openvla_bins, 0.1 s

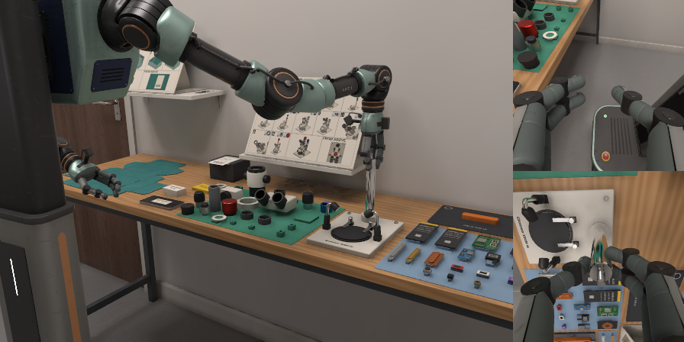R 317 -19 1333, 3 96 27, 57 -24 79, 13, tips 0 -15 144, 12 15 146, -12 15 146. L -433 64 1420, 79 54 -29, -48 25 -84, 30, tips 0 24 145, 12 -23 146, -12 -23 146. Base. Camera 532, -3 -96 -27

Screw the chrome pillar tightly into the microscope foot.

128 129 128 129 167 139 0 128 128 128 128 128 128 128 128 128 128 128 128 128 128 128 60 128 128 128 128 128 128 128 128 128 128 128 128
